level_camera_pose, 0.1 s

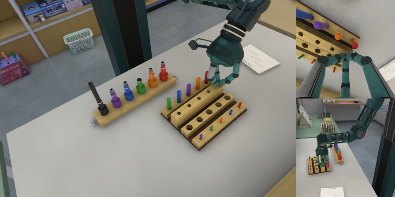R 175 470 446, 0 100 0, 81 0 59, 5, tips 0 -11 152, 8 5 152, -10 6 152. Camera 546, -9 77 64, 99 11 0
R544618362500600500581500559005t500500500i500500500m500500500

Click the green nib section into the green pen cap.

R544618361500600500581500559000t500511494i485491490m516491490
